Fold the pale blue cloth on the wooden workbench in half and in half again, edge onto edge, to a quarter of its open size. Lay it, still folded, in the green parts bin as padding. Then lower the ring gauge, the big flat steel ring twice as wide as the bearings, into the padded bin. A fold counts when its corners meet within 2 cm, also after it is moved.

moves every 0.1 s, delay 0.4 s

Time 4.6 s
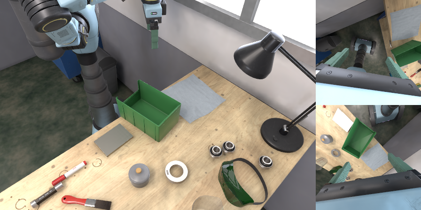C549 R494608420500600499485501599110e430564383 L491605503501600500515500401110e456564567

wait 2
R502500499500500499500
R506501498500500497500
R509502496501500494500
R512502494501499492500e495503496
R516501493501499490500e495503496
R519501492501499488500e495505494
R523501490501499486500e494507493
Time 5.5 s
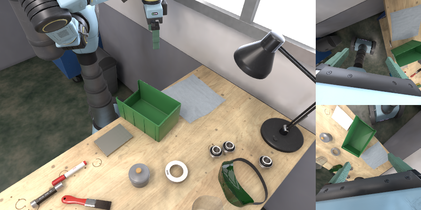C549 R495608420502600500485501599110e430564383 L491605503501600500515500401110e456564567

R526499488500498484500e494508492
R528497487500497482500e493509491
R530495487500496480500e492511490
R531492487499496479500e492512490
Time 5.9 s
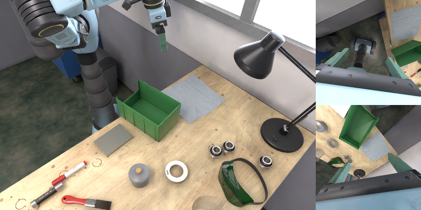C549 R502609417517599501483502599110e428566380 L491605503501600500515500401110e456564567

R532489487499495477500e493514489
R532486488498493475500e492515488
R530483490497491474500e493516489
R528479493496490473500e494518489
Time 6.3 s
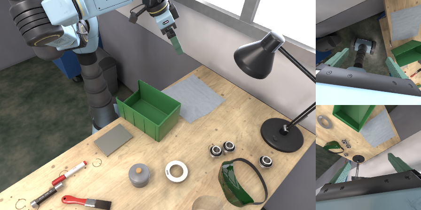C549 R514608411543590503480506598110e425570377 L491605503501600500515500401110e456564567

R526476497495489472500e495519489
R522474502494488471500e497519490
R517471507493486470500e496521489
R511469512492484469500e498524489
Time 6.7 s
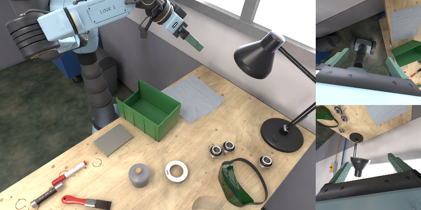C549 R530601406575565508473519594110e422577372 L491605503501600500515500401110e456564567

R504469517491483468500e499524490
R497471522490482467500e501525491
R490475526489482467500e504526492
R484480529488481467500e507530492
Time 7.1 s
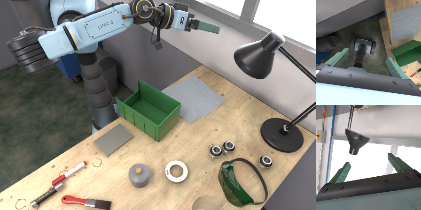C549 R539589407594529521468542585110e420585367 L491605503501600500515500401110e456564567

R480488530487480468500e511532493
R480498528486482471500e513530495
R482509528485483475500e516529497
R484518528485484478500e519527499
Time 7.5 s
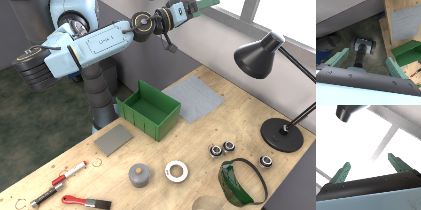C549 R537578416591492541474566570110e421596363 L491605503501600500515500401110e456564567

R487527530483484481500e521523501
R489535531481484483500
R491541531480485485500
R492547532478484487500e526514507 Le500500501
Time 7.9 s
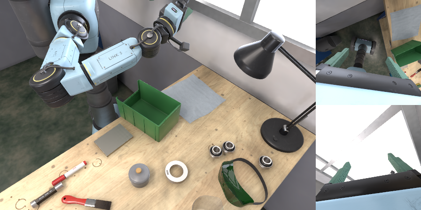C549 R528578430562468571493589545110e426610361 L491605503501600500515500401110e456564567

R492552532477484489500e527509508
R490559533473482488500e529506509
R492561528472483490500e529504511
R494559520472484492500e526502511
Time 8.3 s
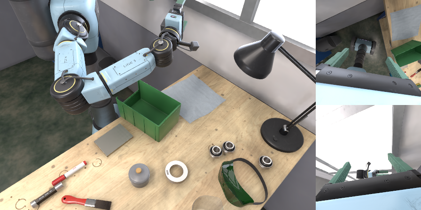C549 R524594444537479591509598519110e436619362 L491605503501600500515500401110e456564567

R495558513471485493500e526498512
R497555506471486494500e524494512
R500552499470488494500e522493512
R503549492470489494500e520493511
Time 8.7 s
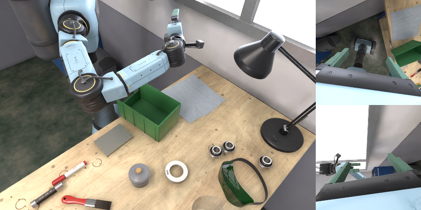C549 R520618456511514598525596484110e448622366 L491605503501600500515500401110e456564567

R505544486471490494500e519490512 Le500500500
R507537481472491495500e516487512
R509530477472493496500e515487512
R510524474473495496500e513489511
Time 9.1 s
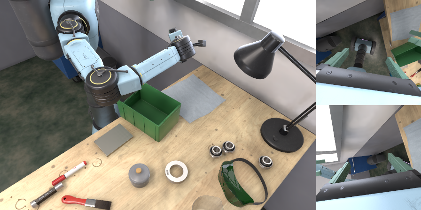C549 R519640459497550587538581455110e458620372 L491605503501600500515500401110e456564567

R511518473475495496500e512489511
R512512474478496496500e509489509
R511508475480497496500e507488508
R510505476482498496500
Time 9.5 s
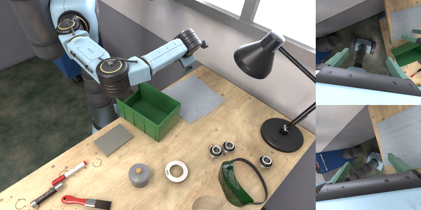C549 R522656451492582557551552431110e466616377 L491605503501600500515500401110e456564567

R509501478484499497500
R508499481487500497500
R507499486490500498500
R505499490492500499500e503494504
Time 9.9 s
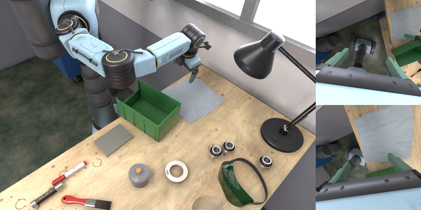C549 R528663438496597522558520421110e470611381 L491605503501600500515500401110e456564567

R503499493495500499500e502493503
hold
hold
hold
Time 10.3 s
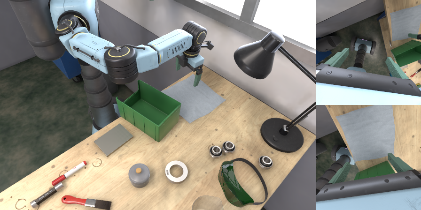C549 R531663431499600505558505419110e472608383 L491605503501600500515500401110e456564567

R507510496499500500460
R515522492499499500460
R523534488500499500460
R529542484500500500460
R532543482500500500460
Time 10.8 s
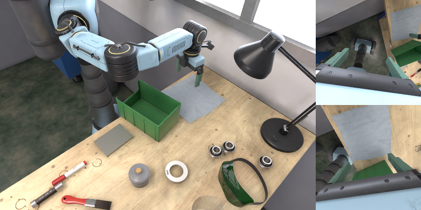C549 R532662429500600500558500419110e472607384 L491605503501600500515500401110e456564567

R535541481500500499471
R536536480
R535530481
R525524487
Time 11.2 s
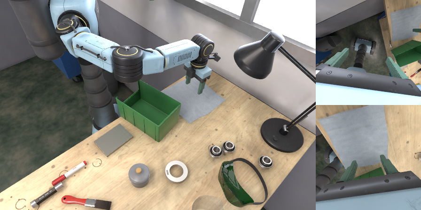C549 R540674425500600500559500419068e477612388 L491605503501600500515500401110e456564567

R514520493
R507512496
hold
hold
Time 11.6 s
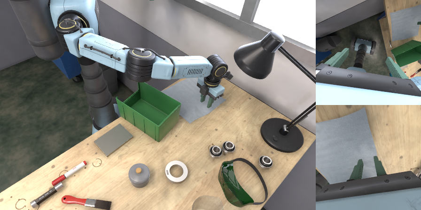C549 R555691416499600500559500419032e485622400 L491605503501600500515500401110e456564567

hold
hold
R499500502
R498501504
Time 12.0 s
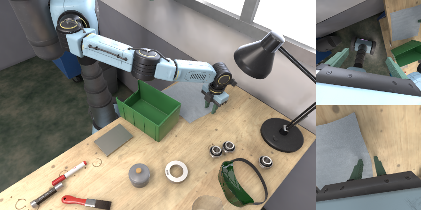C549 R560698413500600499559500419032e488626406 L491605503501600500515500401110e456564567

R497502504
R498503502
R499505501
R500506500
R500506500
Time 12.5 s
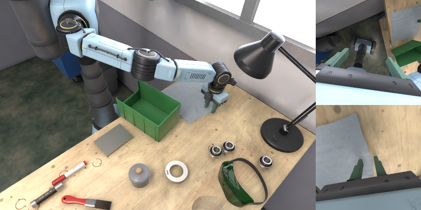C549 R560698414500600499559499419032e488626405 L491605503501600500515500401110e456564567

R500505500
R500505500
R500500500
hold
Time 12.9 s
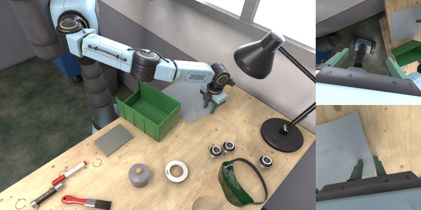C549 R559700415500600499559499419032e488627405 L491605503501600500515500401110e456564567

hold
hold
hold
hold
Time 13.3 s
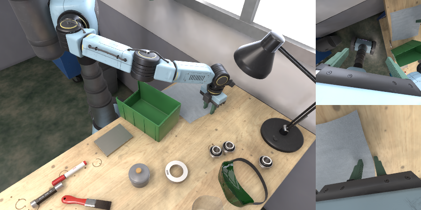C549 R559700415500600500559500419032e488627405 L491605503501600500515500401110e456564567

R500501500
R500502500
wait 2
R500503500500499500497
R500504500
R500504500500500500497
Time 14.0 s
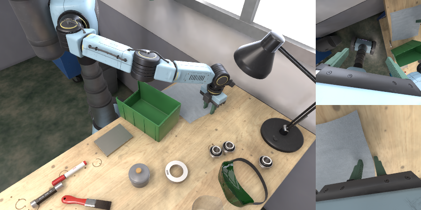C549 R560701415500600500559500419032e488627405 L491605503501600500515500401110e456564567

hold
R500504499500500500497
hold
R500504499499500500497
hold
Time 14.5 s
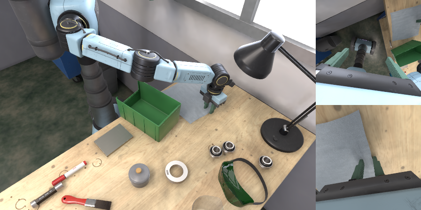C549 R560701415500600500559500419026e488627405 L491605503501600500515500401110e456564567

R500504499499500500497
hold
R500504499500500500497
hold
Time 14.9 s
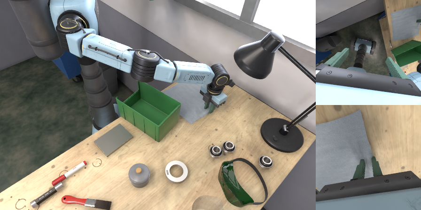C549 R560701415500600500559500419020e488627405 L491605503501600500515500401110e456564567

R500504499499500501497
hold
R500504499500500500497
hold
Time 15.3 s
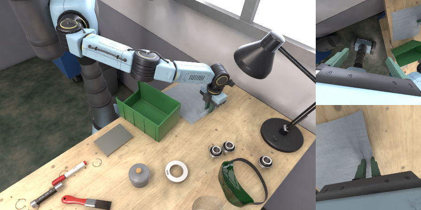C549 R560701415501600500559500419014e488627405 L491605503501600500515500401110e456564567

R500504498499500500497
hold
R500504499
R500503499
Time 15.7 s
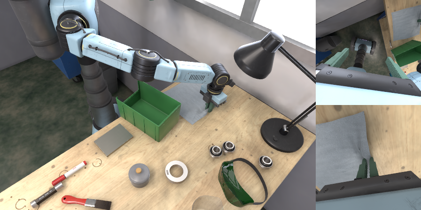C549 R560701415500600500559500419008e488627405 L491605503501600500515500401110e456564567

R498496502497500499500
R494487507494500496507
R491483512491500493500
R488485514488500491507
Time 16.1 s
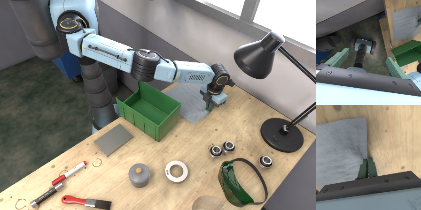C549 R560701415500600500559500419004e488627405 L491605503501600500515500401110e456564567

R488490516486500490500
R488494516486500491500
R488497517486500491500
R488498517486500490500
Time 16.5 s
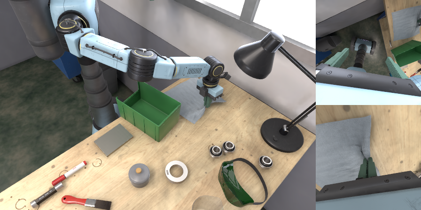C549 R557695419508599489559486420003e485622400 L491605503501600500515500401110e456564567

R487499519486500489500
R485499520486500490500
R483499523488500492500
R482500525491501493500
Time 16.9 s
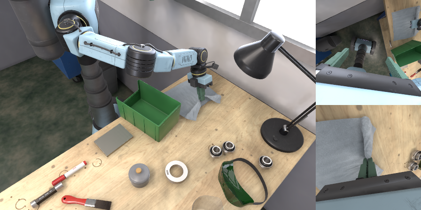C549 R551693426523592468555461426002e485617399 L491605503501600500515500401110e456564567

R481501526493501495500e510501522
R481502527494500496500e510499525
R480504527495500497500e509503524
R480507527e507508520
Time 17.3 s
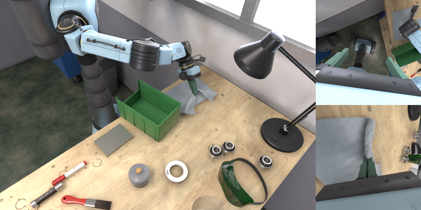C549 R544692436535580452548441435002e488616405 L491605503501600500515500401110e456564567

R483509523e506508519
R487509518
R493506510
R498503503
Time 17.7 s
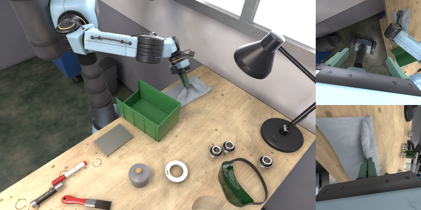C549 R536694448539574446544433440002e492616415 L491605503501600500515500401110e456564567

hold
R500500500
hold
R497500504
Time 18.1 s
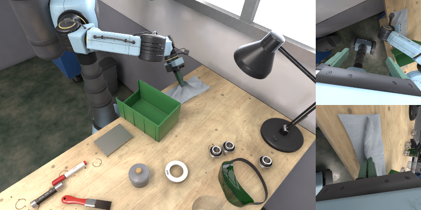C549 R531697454539574445544433440002e494619421 L491605503501600500515500401110e456564567

R494500509
R492500511
R492500510
R495500506
hold
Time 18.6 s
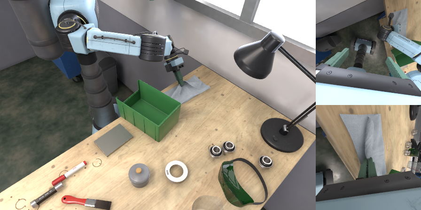C549 R530697455539574446544433440002e494619421 L491605503501600500515500401110e456564567

R500500501
hold
R500500500
R500500500500500500520
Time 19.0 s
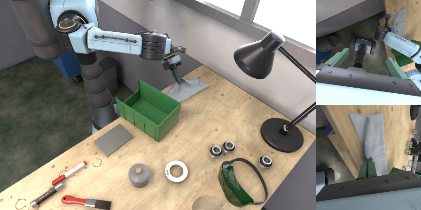C549 R527697459539574446544433440002e495620424 L491605503501600500515500401110e456564567

R499497501
R497494504
R493489509
R490485514500499500500
R492483513500493503500
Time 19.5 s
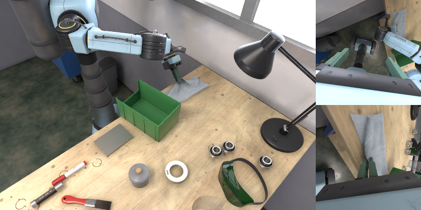C549 R527697459539574446544433440005e495620425 L491605503501600500515500401110e456564567

R494482509501486507500
R497484504502480511500
R500486500503475514500
R503488497503473515500
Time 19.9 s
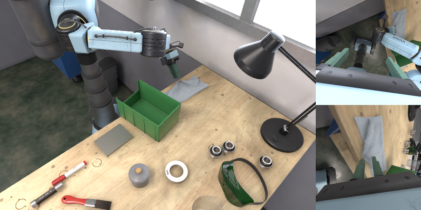C549 R524692464540575447546434441022e495618426 L491605503501600500515500401110e456564567

R504490494502473516500
R509495489502472516500
R514500483503472515500
R516502479503472515500
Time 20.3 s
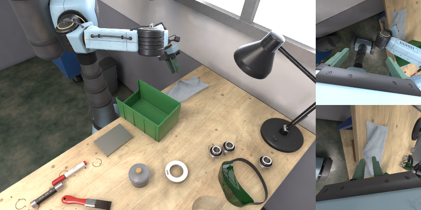C549 R523685465541583463573445459022e493611419 L491605503501600500515500401110e456564567

R516503478503472515500
R516503478503472516500
R515503478503472516500e493502489
R515502479503472515500
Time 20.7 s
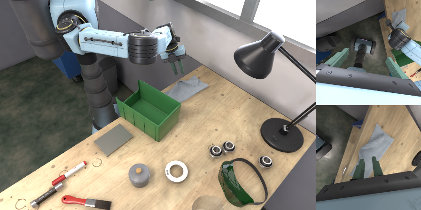C549 R528683459533593481594466493022e487608404 L491605503501600500515500401110e456564567

R514501480503474513500
R511501483502479511500
R508500488501484508500
R504501494500491504500
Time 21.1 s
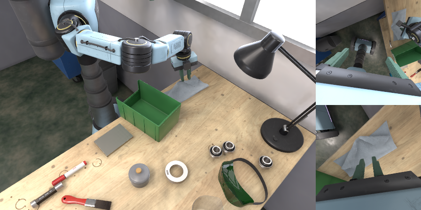C549 R535684449515599496594487533022e482609396 L491605503501600500515500401110e456564567

R501500498500497501500
hold
hold
R497513501499500500540
